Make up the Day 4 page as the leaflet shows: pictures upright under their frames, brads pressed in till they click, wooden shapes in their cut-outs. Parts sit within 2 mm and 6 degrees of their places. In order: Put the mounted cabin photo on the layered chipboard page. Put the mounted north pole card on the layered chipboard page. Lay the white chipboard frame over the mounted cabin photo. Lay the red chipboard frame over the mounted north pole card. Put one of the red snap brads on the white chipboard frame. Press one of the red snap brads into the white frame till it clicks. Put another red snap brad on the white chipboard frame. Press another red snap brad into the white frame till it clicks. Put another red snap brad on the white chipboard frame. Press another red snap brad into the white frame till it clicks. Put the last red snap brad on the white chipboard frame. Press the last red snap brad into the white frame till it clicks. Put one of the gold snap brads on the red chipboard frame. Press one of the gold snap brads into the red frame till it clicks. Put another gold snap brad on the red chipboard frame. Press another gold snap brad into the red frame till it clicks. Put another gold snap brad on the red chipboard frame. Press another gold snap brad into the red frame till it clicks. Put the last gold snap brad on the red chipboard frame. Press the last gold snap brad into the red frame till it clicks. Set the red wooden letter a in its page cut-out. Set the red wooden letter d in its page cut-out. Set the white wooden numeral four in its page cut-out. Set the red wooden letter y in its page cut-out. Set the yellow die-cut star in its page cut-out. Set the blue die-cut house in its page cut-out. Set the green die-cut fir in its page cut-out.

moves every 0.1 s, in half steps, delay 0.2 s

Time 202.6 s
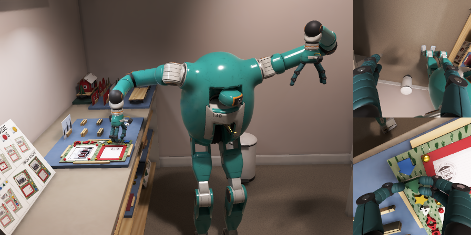C521 R420676643500600499466499406025t500478630i512520631m488520631e431615717 L646601625501600500401501486126t500575645i512426647m488426647e687570680

hold
Rt500504498i500497499m500497499
Rt500499500i500499500m500499500
Rt500498500i500502500m500502500
Rt500497500i500503500m500503500
Rt500496500i500505500m500506500
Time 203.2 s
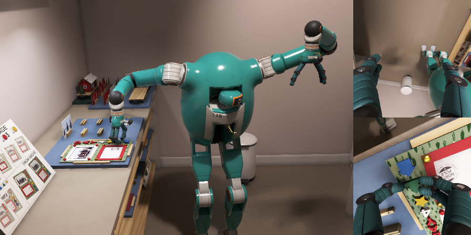C521 R420677643500600499466499406025t500477630i512520631m488520631e431616717 L646601625501600500401501486126t500575645i512426647m488426647e687570680

hold
hold
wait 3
R500498500
R500494500
R502488501
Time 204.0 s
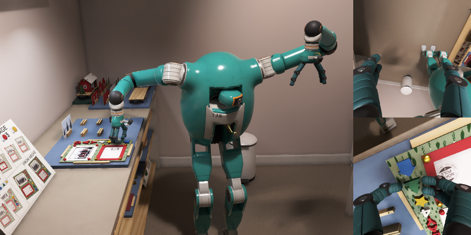C521 R420677643500600499466499406035t500473630i512525631m488526631e431616717 L646601625501600500401501486126t500575645i512426647m488426647e687570680

R502478501
R496470502500506500500
R488464505501518498500
R477466512501536498500
R464474519500558500500
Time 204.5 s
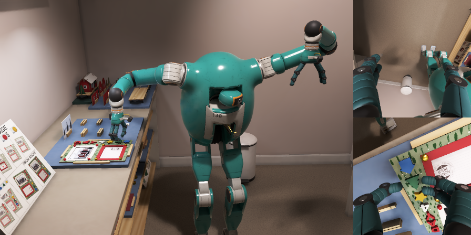C521 R420673643500600499465499407035t500473630i512525631m488526631e431614718 L646601625501600500401501486126t500575645i512426647m488426647e687570680

R454484524500570500500e511506509
R450486526500574500500e509506508
R451486525503574500500e503504503
R451484525503574500500e500502500
R453486523500570500500
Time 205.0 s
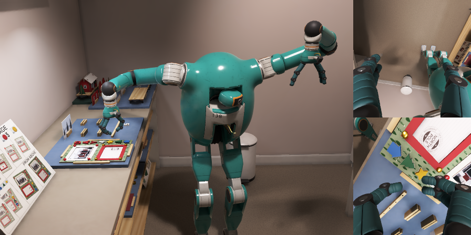C521 R410666649500600500423500437035t500473630i512525631m488526631e433613720 L646601625501600501401501486126t500575645i512426647m488426647e687570680

R458488523500566500500
R466490519502554501500
R478492511502536501500
R488496505500518500500
R496498502500506500500
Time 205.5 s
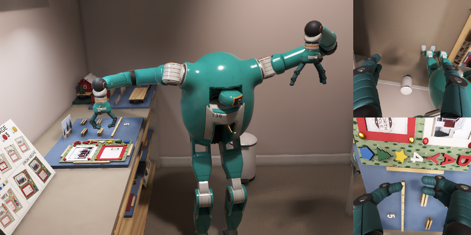C521 R399663655500600501400500494035t500473630i512525631m488526631e433613720 L646601625500600500401501486126t500575645i512426647m488426647e687570680

R500500500
hold
hold
hold
hold
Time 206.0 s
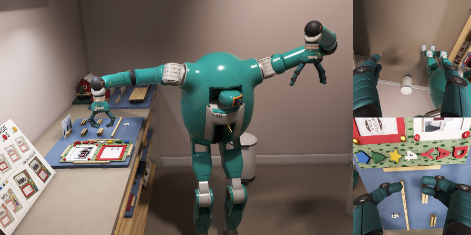C521 R397662656500600501400500502035t500473630i512525631m488526631e433613720 L646601625501600500401501486126t500575645i512426647m488426647e687570680

hold
hold
hold
hold
hold
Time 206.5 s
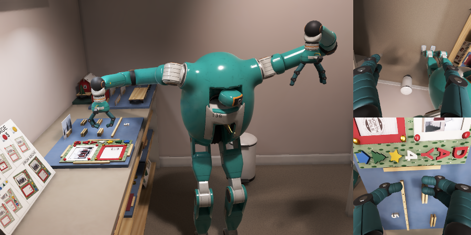C521 R397662655500600501400500502035t500473630i512525631m488526631e433613720 L646601625501600500401501486126t500575645i512426647m488426647e687570680

hold
hold
hold
hold
hold
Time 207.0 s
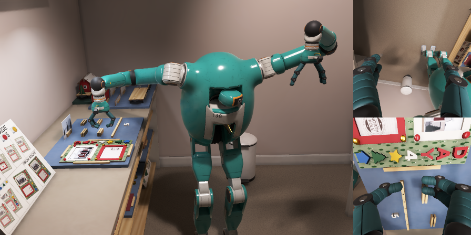C521 R397662655500600501400500502035t500473630i512525631m488526631e433613720 L646601625501600500401501486126t500575645i512426647m488426647e687570680

done
